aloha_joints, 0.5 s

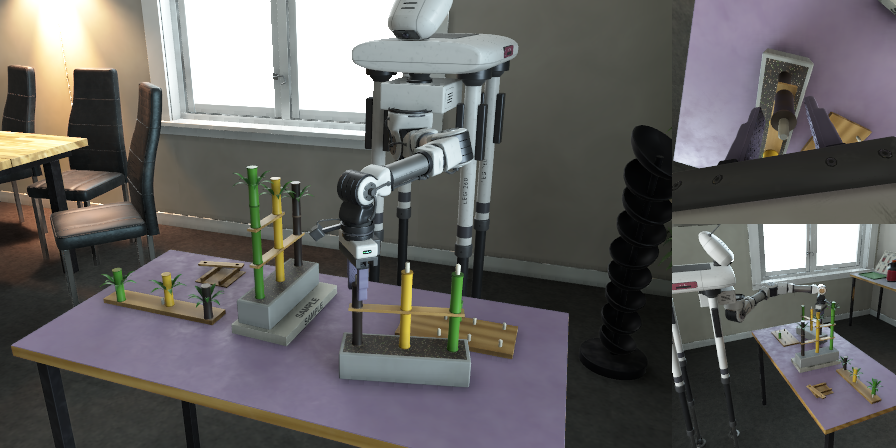R joints -42 101 100 64 76 86 25, 878 122 199, 1 0 -100, -71 -71 -1, 46. Torso joints 682. Base. Camera 1891 588 761, -84 -43 -35, -45 89 -1
[-0.734, 1.771, 1.750, 1.109, 1.319, 1.495, 0.438, 0.42, 0.682, 0.000, 0.000, 0.000]

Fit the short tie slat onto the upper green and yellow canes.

[-0.737, 1.806, 1.728, 1.110, 1.299, 1.530, 0.437, 0.42, 0.682, 0.000, 0.000, 0.000]
